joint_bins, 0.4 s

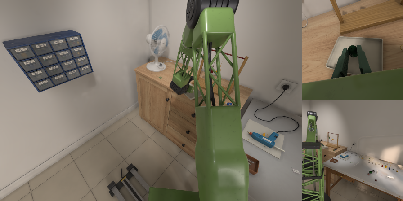R joints -8 40 124 -125 49 -15, 866 -43 864, 68 -53 -51, -62 -79 0, 24. Torso joints 534. Base. Head 5 42. Camera 23 202 1462, 74 7 -67, 9 -100 0

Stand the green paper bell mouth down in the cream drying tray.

128 130 128 126 129 130 54 128 128 128 128 128 128
